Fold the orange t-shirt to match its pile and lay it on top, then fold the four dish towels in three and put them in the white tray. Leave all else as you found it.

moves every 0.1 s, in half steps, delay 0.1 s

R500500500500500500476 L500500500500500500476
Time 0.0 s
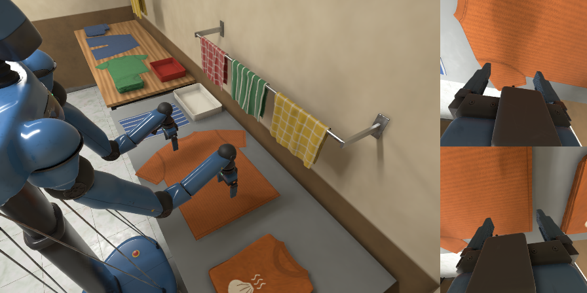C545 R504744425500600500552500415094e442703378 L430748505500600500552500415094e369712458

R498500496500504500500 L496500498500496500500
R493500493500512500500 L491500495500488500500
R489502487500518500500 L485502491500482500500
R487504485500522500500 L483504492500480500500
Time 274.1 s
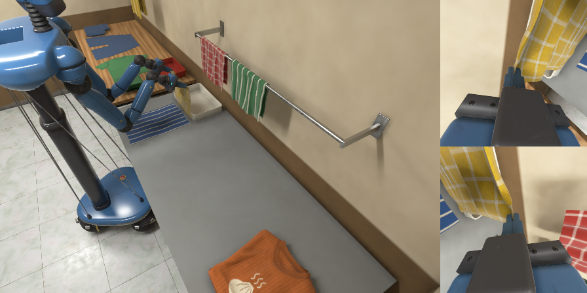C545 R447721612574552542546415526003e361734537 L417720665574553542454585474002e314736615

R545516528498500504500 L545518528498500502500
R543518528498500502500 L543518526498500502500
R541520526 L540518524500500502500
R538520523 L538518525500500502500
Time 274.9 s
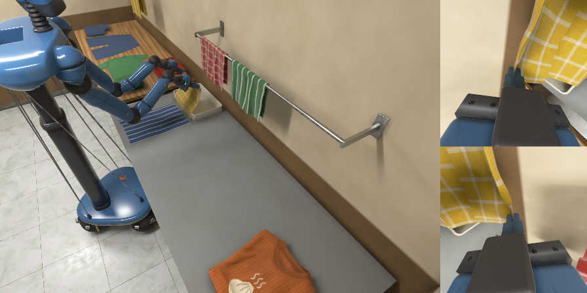C545 R464729623572556540548417528003e372727545 L435729676572556541451583473002e327730621

R513508509 L511508509
R502502502
L498498498
hold
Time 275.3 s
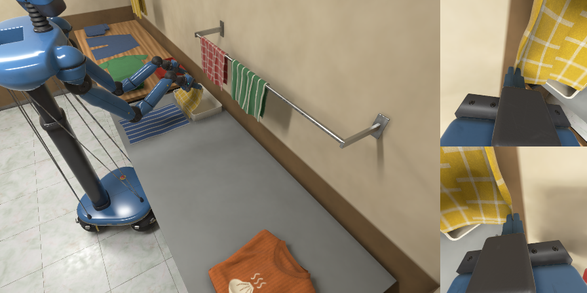C545 R466730624573556541548417528003e373726546 L437730677572555541451583473002e327729622

hold
R500500500
hold
hold
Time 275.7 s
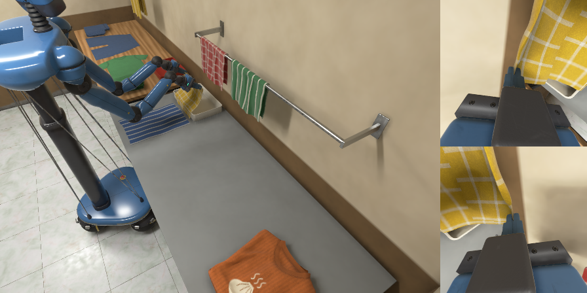C545 R466730624572556541548417528003e373726546 L437730677572555541451583473002e327729621

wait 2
R513500507 L513500507
R526502516 L526502516
R534502521 L534502523
R538504523 L536504525
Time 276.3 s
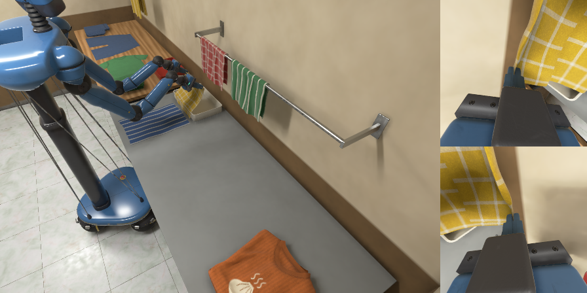C545 R470731627573556541548417528003e376723548 L440731679572555541451583473002e331726624

R538502525502500498500 L538502525
R536500523 L536500523500500498500
R532500519 L532500519
R528500515 L526500516
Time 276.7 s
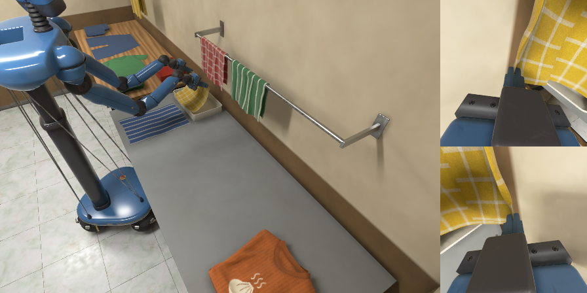C545 R478731632573555541548416527003e382717553 L449731684573555541452583473002e338721627

R515500511 L515500509
hold
hold
R498498498
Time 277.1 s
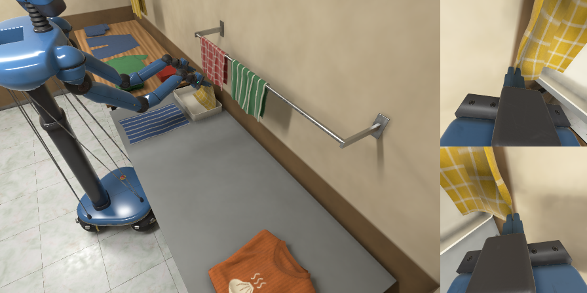C545 R481732634573555541548416527003e383715554 L452732686573555541452584473002e339719628

hold
L500500500
hold
hold
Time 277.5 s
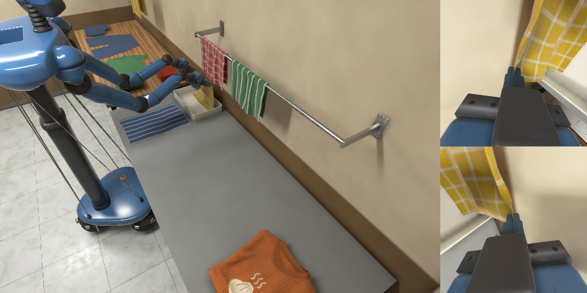C545 R481732634573555541548416527003e383715554 L452732686573555541452584473002e339719628

hold
hold
hold
hold
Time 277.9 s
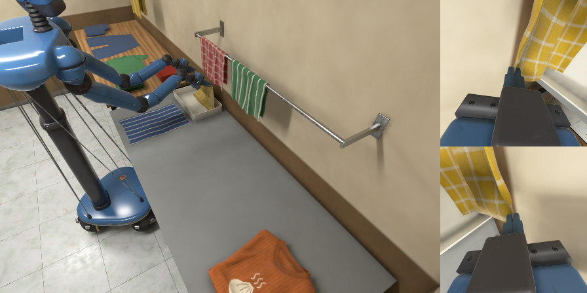C545 R481732634573555541548416527003e383715554 L452732686573555541452584473002e339719628

hold
hold
hold
hold
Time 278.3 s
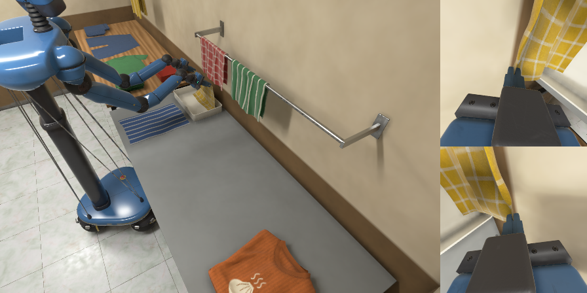C545 R481732634573555541548416527003e383715554 L452732686573555541452584473002e339719628

hold
hold
hold
hold
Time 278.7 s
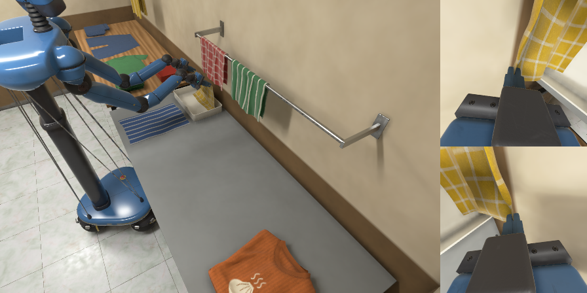C545 R481732634573555541548416527003e383715554 L452732686573555541452584473002e339719628

hold
R498502500 L498500500
R498510498 L498510498
R498522498 L498522498
R498530496 L496530498
